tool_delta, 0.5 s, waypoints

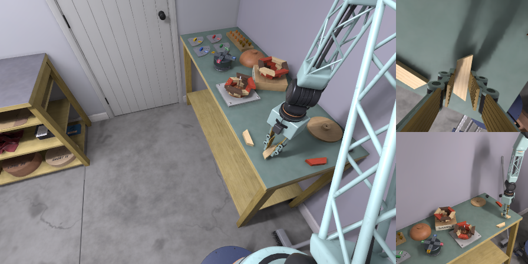R 348 747 488, 0 100 0, 60 0 -80, 29. Base. Camera 795, 0 79 62, 100 0 0

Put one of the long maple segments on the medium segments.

R533441414500500501491 B500500500
